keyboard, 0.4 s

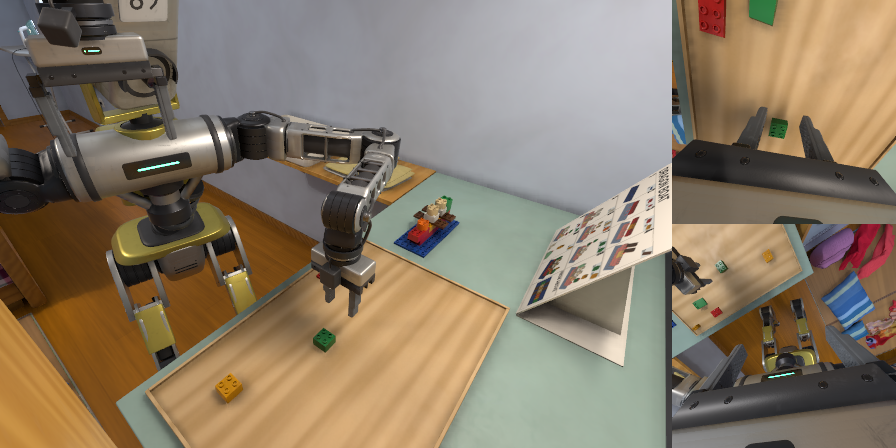R -288 154 436, 0 100 0, -83 0 -56, 110. L 17 484 449, 0 100 1, 78 0 -63, 46. Base. Camera 563, 1 56 83, 100 -1 0

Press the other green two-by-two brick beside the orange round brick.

L> a29 f21 s36
